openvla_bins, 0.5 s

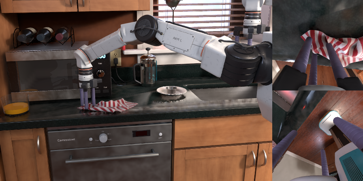R 496 -154 1277, 2 96 28, 99 -5 12, 116. L -238 71 1428, 1 96 28, 86 -15 49, 48. Camera 1401, -2 -96 -28

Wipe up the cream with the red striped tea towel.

128 128 128 128 128 128 255 142 83 117 128 130 128 53
